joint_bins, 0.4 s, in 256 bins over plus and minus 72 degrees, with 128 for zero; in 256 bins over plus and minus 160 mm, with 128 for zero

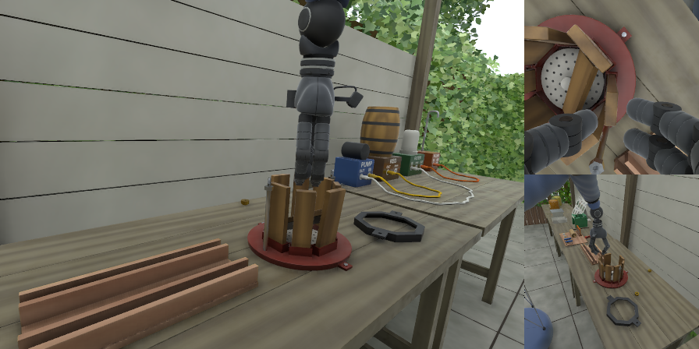R joints -2 121 -8 131 -65 13 31, 473 -579 196, 1 -9 -100, -20 98 -9, 24, tips 0 -24 177, 15 23 178, -15 22 178. Torso joints 642. Base. Camera 409 -43 297, 27 -94 -20, -96 -29 6

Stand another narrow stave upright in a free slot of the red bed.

125 127 128 128 128 126 128 33 128 131 127 128 126 128 128 126 127 128 128 128 128
